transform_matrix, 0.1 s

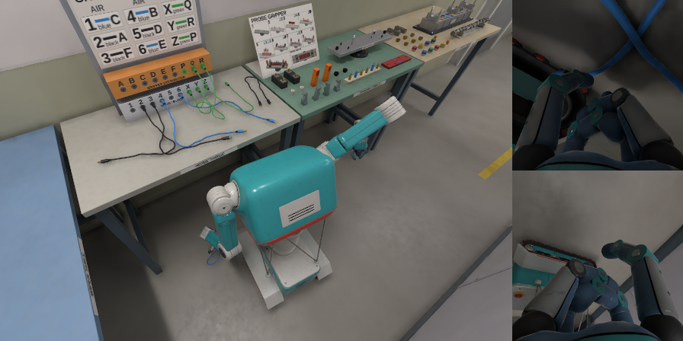R 163 -587 509, -28 0 -96, -94 18 28, 0, tips 0 18 95, 15 0 123, 0 -16 67, -15 0 123. L 220 272 44, -10 -44 -89, 19 87 -45, 0, tips 0 -18 95, 15 0 123, 0 16 67, -15 0 123. Base. Camera -424 404 1597, 55 -29 -78, -45 -89 1
right matrix: -0.175 -0.943 -0.282 0.163 -0.983 0.183 -0.004 -0.587 0.055 0.276 -0.959 0.509; gripper: 0.000; thumb: 0.000 0.018 0.095; index: 0.015 0.000 0.123; middle: 0.000 -0.016 0.067; ring: -0.015 0.000 0.123
left matrix: -0.976 0.192 -0.098 0.220 0.216 0.870 -0.443 0.272 0.000 -0.453 -0.891 0.044; gripper: 0.000; thumb: 0.000 -0.018 0.095; index: 0.015 0.000 0.123; middle: 0.000 0.016 0.067; ring: -0.015 0.000 0.123
base: 0.000 0.000 0.000

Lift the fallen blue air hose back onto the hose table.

right matrix: -0.175 -0.943 -0.282 0.163 -0.983 0.183 -0.004 -0.587 0.055 0.276 -0.960 0.509; thumb: 0.000 0.023 0.084; middle: 0.000 -0.016 0.075
left matrix: -0.931 0.317 -0.183 0.218 0.366 0.810 -0.458 0.264 0.003 -0.493 -0.870 0.040; thumb: 0.000 -0.024 0.085; index: 0.014 0.000 0.123; middle: 0.000 0.017 0.076
